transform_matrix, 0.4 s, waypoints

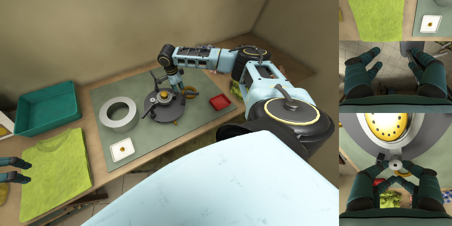R 479 -345 132, -12 -24 -96, 97 -23 -6, 22, tips 19 -19 131, 19 19 130, -19 7 127, -19 -5 127. L 346 294 313, 0 -3 -100, -11 -99 2, 62, tips 19 39 131, 19 -39 131, -19 -39 131, -19 39 131. Base. Head -34 59. Camera 110 -38 665, 43 -29 -86, -56 -83 0
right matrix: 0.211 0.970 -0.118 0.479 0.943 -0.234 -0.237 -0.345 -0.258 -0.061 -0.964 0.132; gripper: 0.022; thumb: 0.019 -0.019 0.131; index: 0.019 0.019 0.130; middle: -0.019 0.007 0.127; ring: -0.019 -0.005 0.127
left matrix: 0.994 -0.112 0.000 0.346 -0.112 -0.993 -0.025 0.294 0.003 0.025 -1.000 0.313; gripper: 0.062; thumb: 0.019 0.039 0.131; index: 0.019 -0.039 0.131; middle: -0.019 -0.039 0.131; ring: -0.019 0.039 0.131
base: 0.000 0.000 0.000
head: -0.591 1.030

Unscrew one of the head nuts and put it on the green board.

right matrix: -0.757 0.643 0.119 0.496 0.625 0.765 -0.156 -0.339 -0.192 -0.044 -0.980 0.132; gripper: 0.007; thumb: 0.019 -0.007 0.127; index: 0.019 0.002 0.124; middle: -0.019 0.003 0.125; ring: -0.019 -0.001 0.125
left matrix: 0.994 -0.112 0.000 0.346 -0.112 -0.993 -0.026 0.294 0.003 0.025 -1.000 0.313; index: 0.019 -0.038 0.131; middle: -0.019 -0.038 0.131
